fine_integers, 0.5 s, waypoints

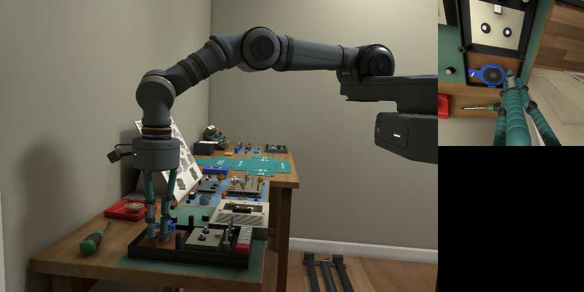R 641 111 62, 0 0 -100, -78 62 0, 20. Base. Camera 399 845 350, 14 -98 -13, -99 -15 3
64094,11057,6228,-13657,28231,7,1993,0,0,0

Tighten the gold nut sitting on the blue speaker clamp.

64095,11057,6328,-9398,29920,-10,1190,2,9,-1
